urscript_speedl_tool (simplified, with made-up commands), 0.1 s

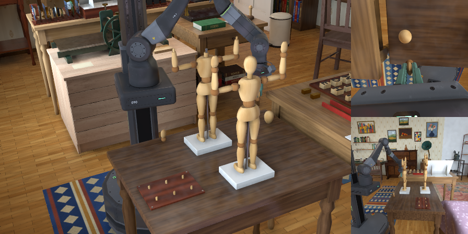R 327 780 1681, 1 100 0, -84 1 -54, 12. Base. Camera 1638, -2 46 89, 100 5 0

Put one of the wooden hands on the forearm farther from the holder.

speedl(in_tool([0.023, 0.050, -0.255, 0.02, 0.01, -0.59]), a=5)
rq_move(235)
set_base([0.000, 0.000, 0.00])
